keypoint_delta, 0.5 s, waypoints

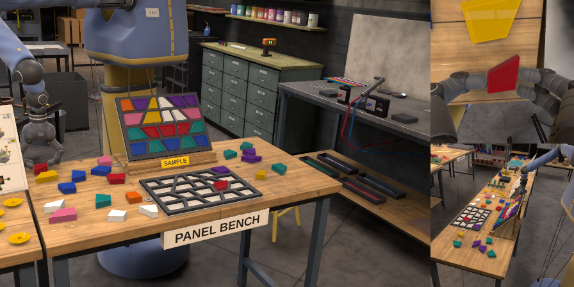R -620 671 1520, -3 100 -1, -92 -3 -38, 46, tips 0 -35 159, 15 34 160, -15 34 160. Base. Camera 693, 2 34 94, 100 -6 0

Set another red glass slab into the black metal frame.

R500500500480499492521500509t500506499i500493499m500493499 B500500500
